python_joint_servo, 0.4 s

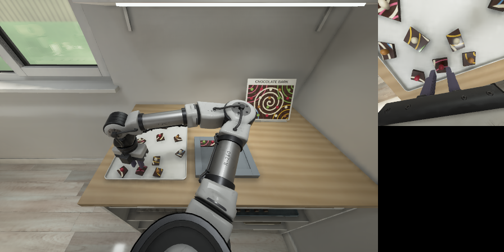R joints 40 102 -85 130 -78 86 -72, 567 162 56, 0 1 -100, -31 -95 -1, 25. Torso joints 596. Base. Head -8 42. Camera 253 -12 534, 74 -10 -67, -14 -99 0
arm.servo_j([0.698, 1.776, -1.476, 2.264, -1.354, 1.506, -1.258])
arm.gripper.move(0.025)
torso.move(0.596)
base.move(0.000, 0.000, 0.000)
head.move(-0.142, 0.733)

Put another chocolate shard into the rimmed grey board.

arm.servo_j([0.691, 1.751, -1.535, 2.274, -1.412, 1.477, -1.248])
